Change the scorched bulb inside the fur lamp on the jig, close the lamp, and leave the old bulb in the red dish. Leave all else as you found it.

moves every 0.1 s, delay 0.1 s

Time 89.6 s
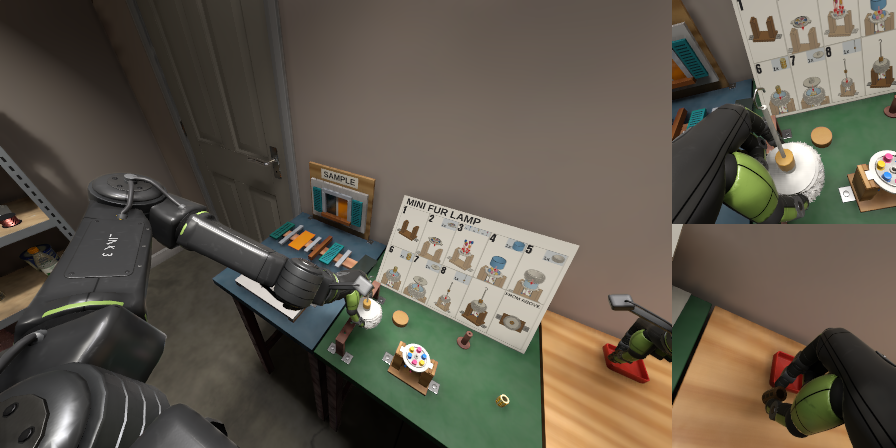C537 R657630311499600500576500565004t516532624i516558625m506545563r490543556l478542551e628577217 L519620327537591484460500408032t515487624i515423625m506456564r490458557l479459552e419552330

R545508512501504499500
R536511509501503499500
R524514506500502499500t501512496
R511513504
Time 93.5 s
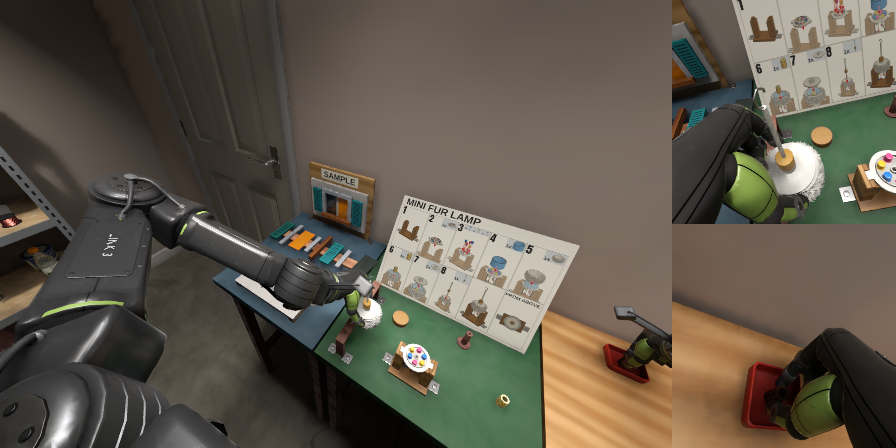C537 R679651315500600500580500560008t515530624i515560626m506545563r490543556l478542551e621584236 L519620327537591484460500408032t515487624i515423625m506456564r490458557l479459552e419552330

Rt500495500i499507499m500499504r500497504l501497503
Rt500499500i500504500m500499508r500498506l501498504
Rm500500505r500499504
R499496499l500501504
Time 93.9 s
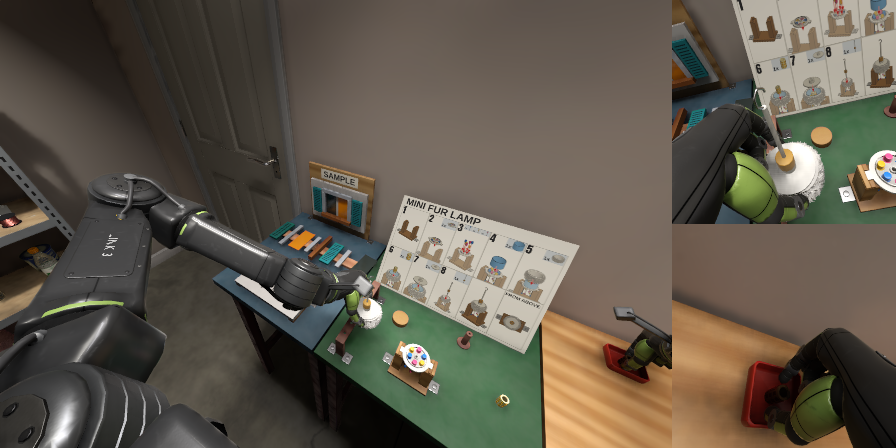C537 R679651315500600500580500560016t515525624i515568625m507544569r490540561l479539555e621585236 L519620327537591484460500408032t515487624i515423625m506456564r490458557l479459552e419552330

R499493499m500500502r500500502
R499487499m500500502r500500502l500500503
R498481499m500500502r500500502
R497474499m500500502r500500502
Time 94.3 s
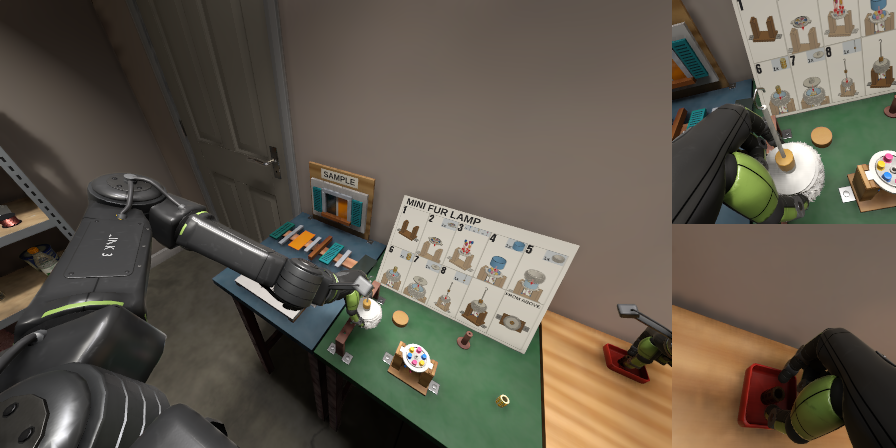C537 R679647315500600500580500560015t515526624i515568626m507544572r490540564l478540558e622584235 L519620327537591484460500408032t515487624i515423625m506456564r490458557l479459552e419552330

R493471497m500500502r500500502l501500501
R483474493500497500500
R471479489500495500500
R461485485500494500500e507499468
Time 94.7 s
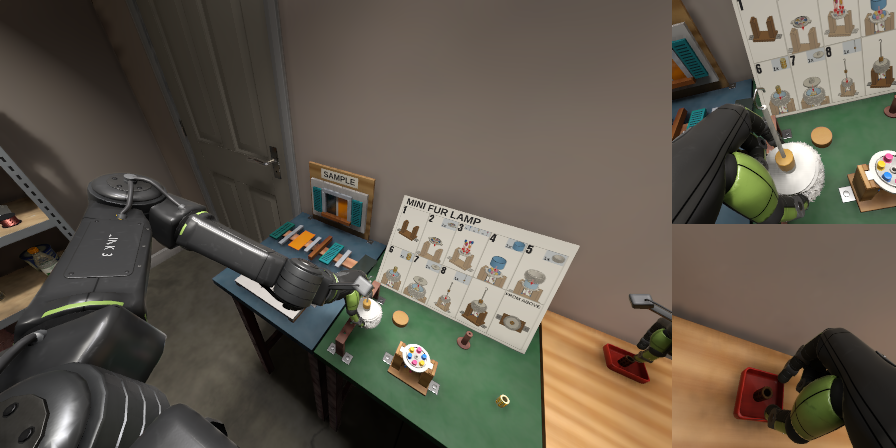C537 R674636313501600500578499562015t515526624i515568626m507544574r490540566l479539559e626579228 L519620327537591484460500408032t515487624i515423625m506456564r490458557l479459552e419552330

R455490483500492501500
R452492483500492501500
R451493483500492501500
R451494484500491501500
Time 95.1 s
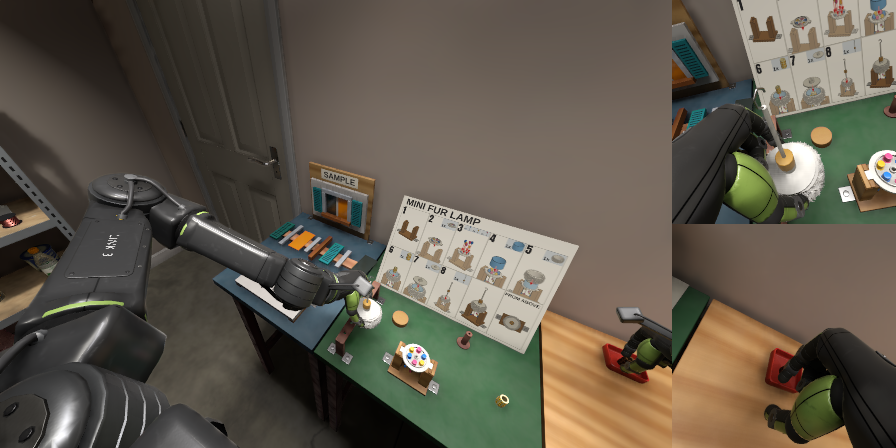C537 R654632307501600501571499571015t515526624i515568626m507544574r490540566l479539560e628578214 L519621327537591484460500408032t515487624i515423625m506456564r490458557l479459552e419552330

R451495484500491501500
R451497486499492501500
R450500489499492501500
R449503492500491500500
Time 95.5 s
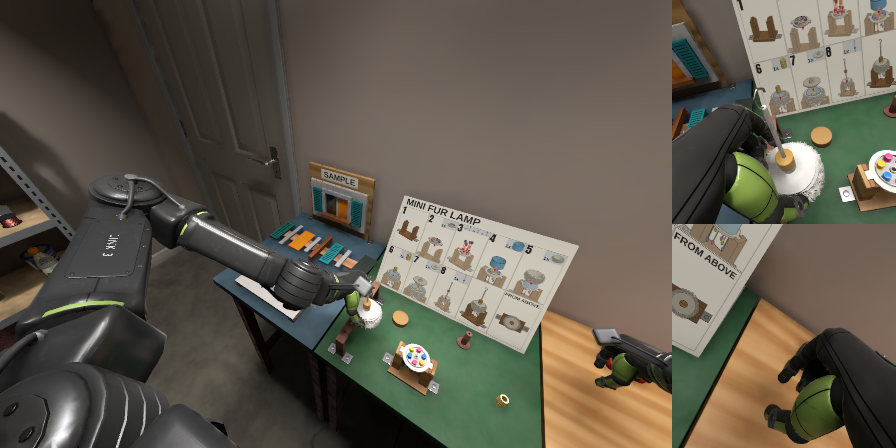C537 R633631301500600500561499579015t515526624i515568626m507544574r490540566l479539560e629576205 L519621327537591484460500408032t515487624i515423625m506456564r490458557l479459552e419552330

R449505493500491500500
R450505494500491501500
R450505495500492501500
R451506495500492500500
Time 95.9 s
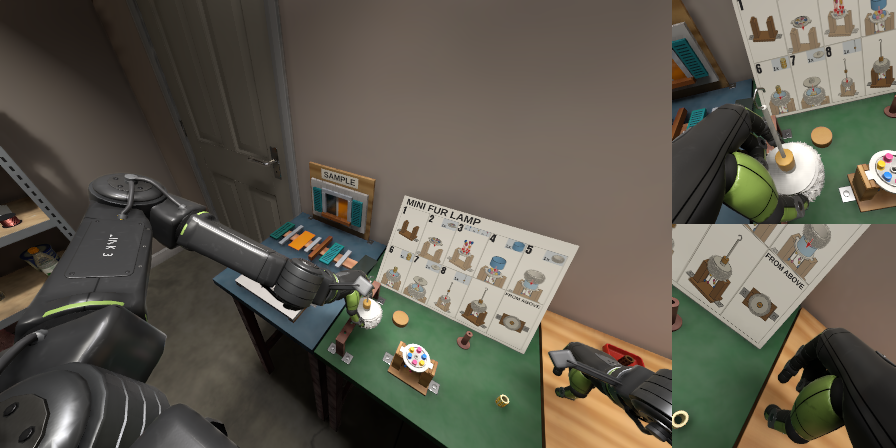C537 R612633298500600501550499586015t515526624i515568626m507544574r490540566l479539560e629579205 L519621327537591484460500408032t515487624i515423625m506456564r490458557l479459552e420552330

R455507495500492500500
R465511495500494500500
R476515497500496501500
R488514498
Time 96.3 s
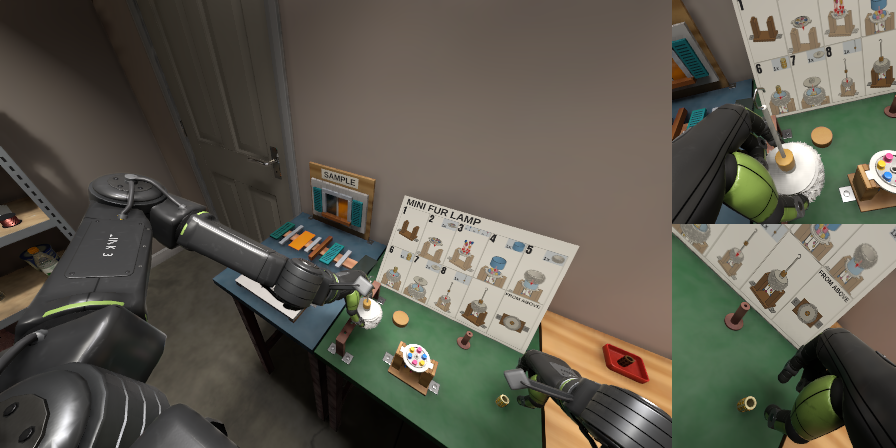C537 R594638296501600501541499591015t515526624i515568626m507544574r490540566l479539560e627584209 L519621327537591484460500408032t515487624i515423625m506456564r490458557l479459552e420552330

R496510499
R500505499500500500500
hold
hold
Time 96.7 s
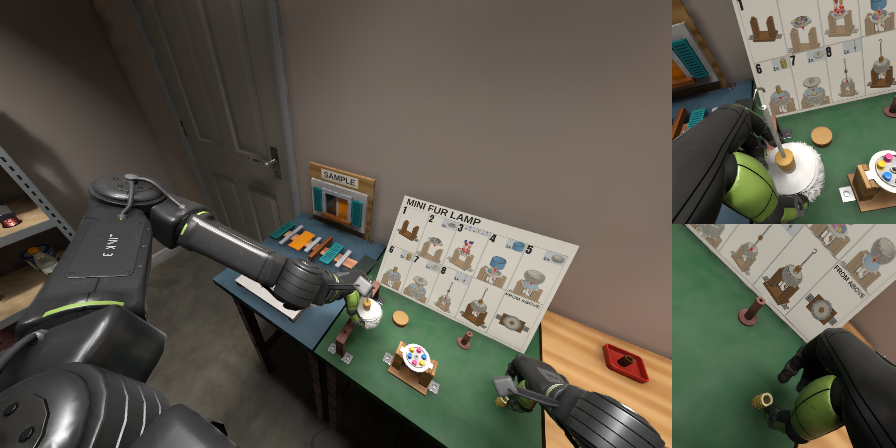C537 R592642296500600500540500592015t515526624i515568626m507544574r490540566l479539560e626587209 L519621327537591484460500408032t515487624i515423625m506456564r490458557l479459552e420552330

hold
hold
hold
R501499499
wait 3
R500501499
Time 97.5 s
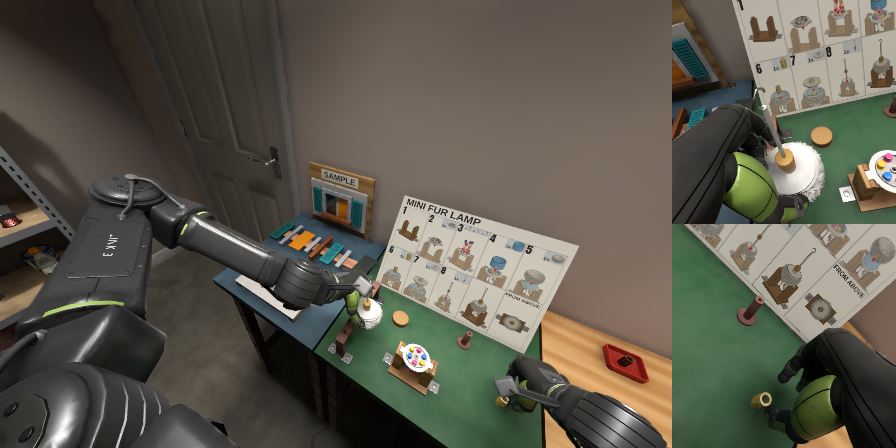C537 R593642296500600501540500592015t515526624i515568626m507544574r490540566l479539560e626587209 L519621327537591484460500408032t515487624i515423625m506456564r490458557l479459552e420552330

R500504499
R501508500
R501511500499500500500
R500512499
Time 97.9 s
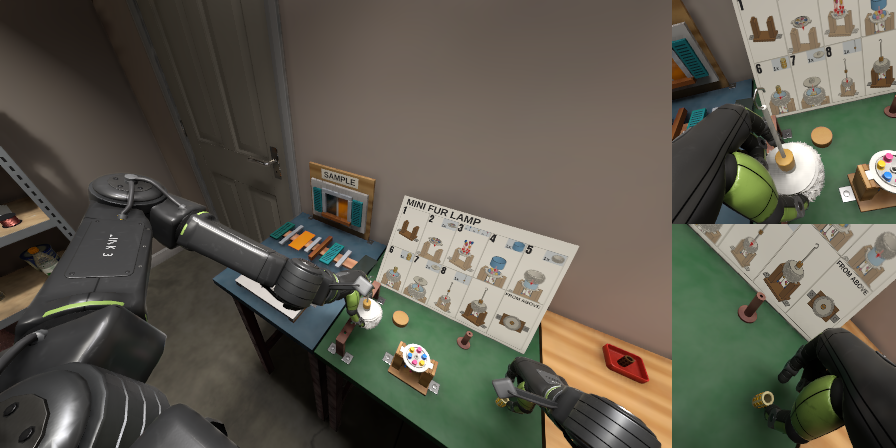C537 R593645296500600500540500591015t515526624i515568626m507544574r490540566l479539560e626588209 L519621327537591484460500408032t515487624i515423625m506456564r490458557l479459552e420552330

R500511499
R500509500
R499508500
R499506499
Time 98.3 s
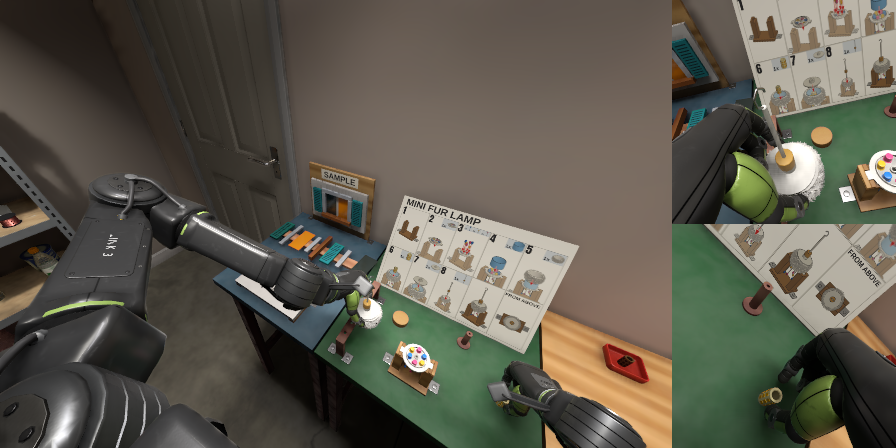C537 R594650296500600500540501592015t515526624i515568626m507544574r490540566l479539560e625589209 L519621327537591484460500408032t515487624i515423625m506456564r490458557l479459552e420552330

R500504499
hold
hold
hold
R499499499501500499500t500504501i500494500
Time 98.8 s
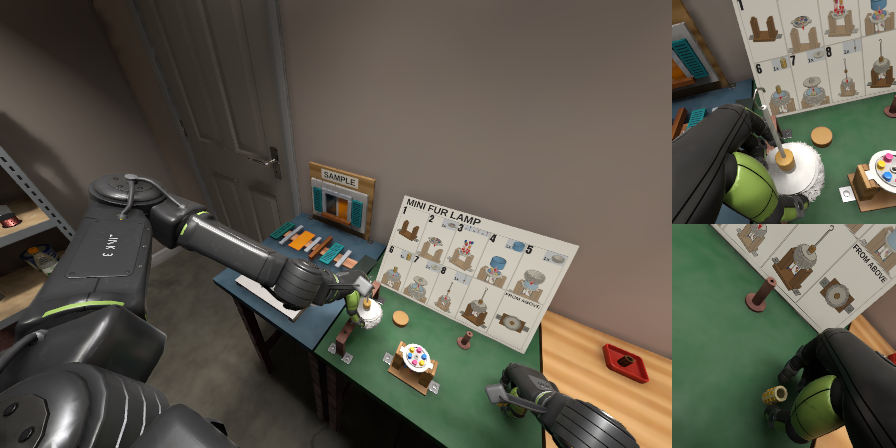C537 R594652296500600499540501591015t515526624i515568626m507544574r490540566l479539560e624590209 L519621327537591484460500408032t515487624i515423625m506456564r490458557l479459552e420552330

hold
R499499499t500504500i500494500
Rt500506500i501494500
Rt500506500i501494500
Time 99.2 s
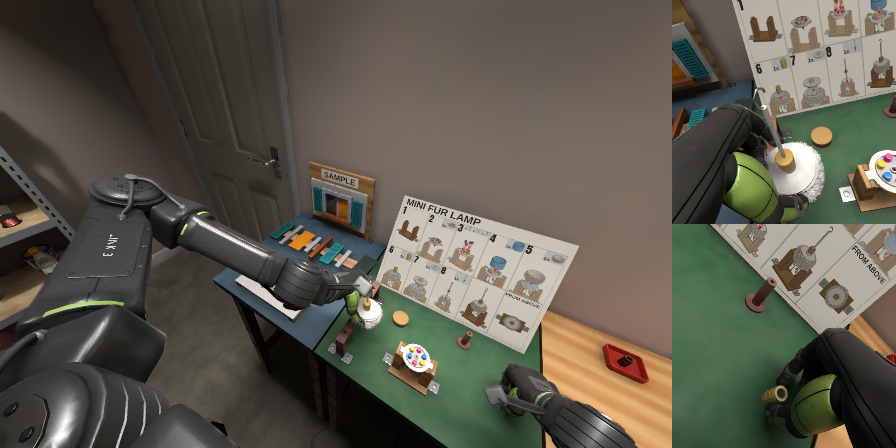C537 R593652296501600500540500591009t515530625i515562626m507544574r490540566l479539560e624591209 L519621327537591484460500408032t515487624i515423625m506456564r490458557l479459552e420552330

Rt500505500i501494500
Rt500503499i500496499
Rt501507497i501492497m500500498r500500498l500500499
Rt502512496i502488495m500500497r500500497l500500497
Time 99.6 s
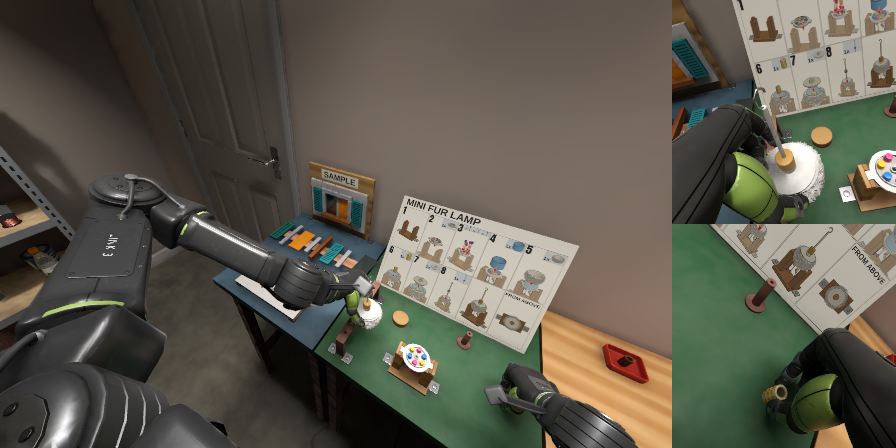C537 R593651296501600500540499591005t515532625i516560627m507544574r490540566l479539560e624591209 L519621327537591484460500408032t515487624i515423625m506456564r490458557l479459552e420552330

hold
R500498499t501513496i502488496m500500497r500500497
R500495499m500500497r500500497l501501498
R499488499m500500497l501501498
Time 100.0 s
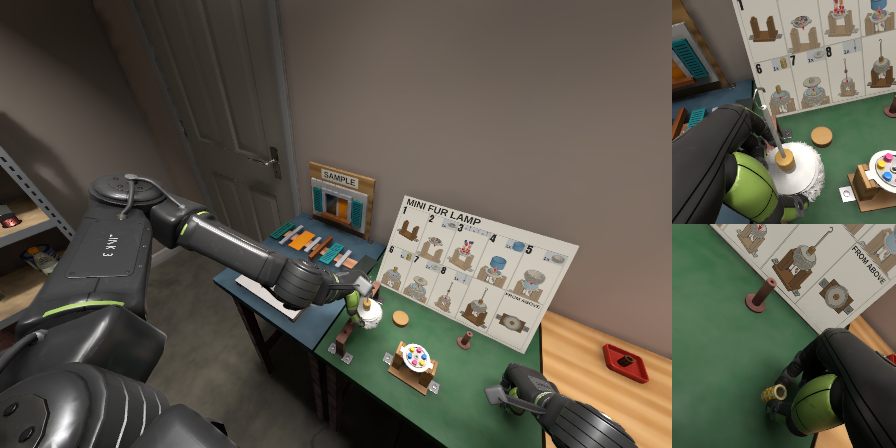C537 R593651296501600500540500591003t515533624i516558625m507544571r490540563l479539557e624591209 L519621327537591484460500408032t515487624i515423625m506456564r490458557l479459552e420552330

R499480500t501509498i501492498m500500497r500500497l501501498
R497471501500499500500t501505499i501494499m500500497l500500498
R493464502500498500500i501494498m500500497r500501498
R484464505500496500500m500500499l500500499
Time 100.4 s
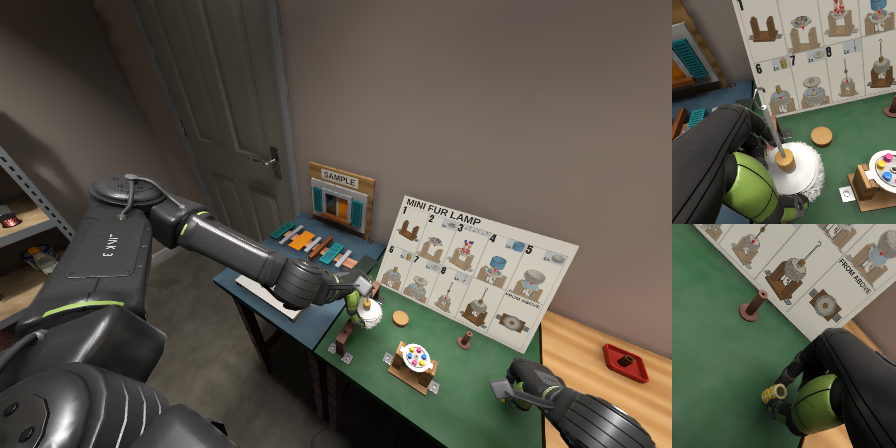C537 R593643296501600500540499592004t515533624i516559626m507544567r490540560l479540554e625588210 L519621327537591484460500408032t515487624i515423625m506456564r490458557l479459552e420552330

R471469509500493500500r500502500
R461474512499491500500
R456477514499489500500
R454482514500489501500
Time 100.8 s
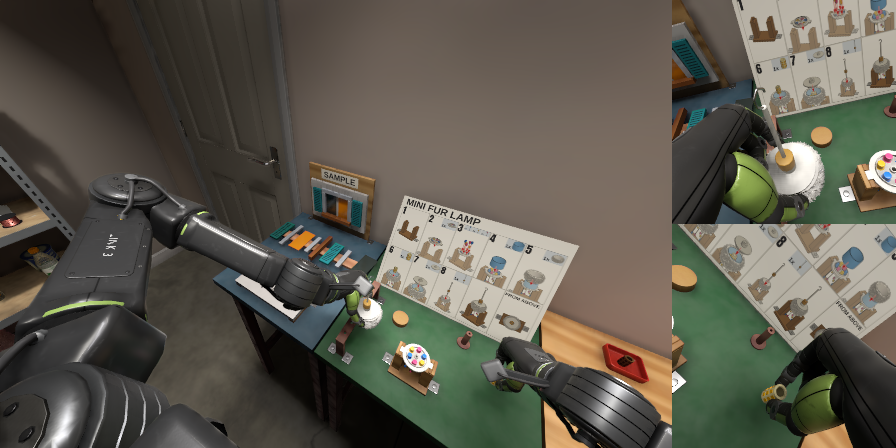C537 R582630300501600500531500595004t515532625i516559626m507544566r490542559l479540553e625587219 L519621327537591484460500408032t515487624i515423625m506456564r490458557l479459552e420552330

R455487514500491501500
R457492514500493500500
R458497513500494500500
R461501511501495500500
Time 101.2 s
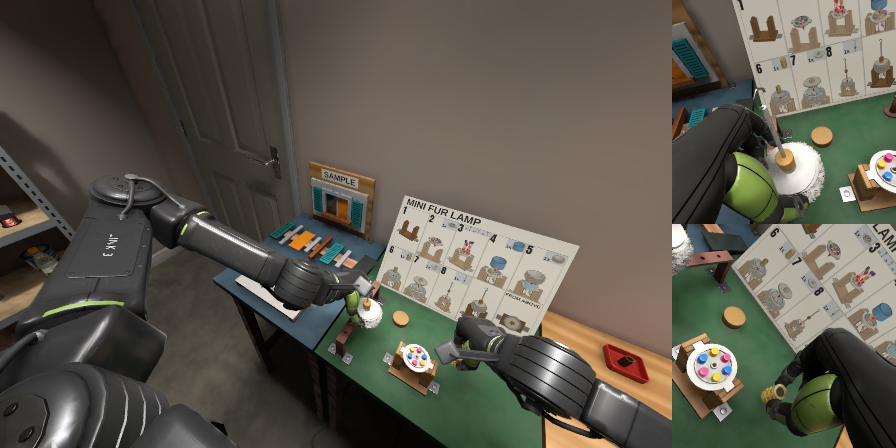C537 R562624307500600499517500598004t515532625i516559626m507544566r490542559l479540553e619590237 L519621327537591484460500408032t515487624i515423625m506456564r490458557l479459552e420552330

R468504509501496500500
R478504506
R489504503500499501500
R496503500
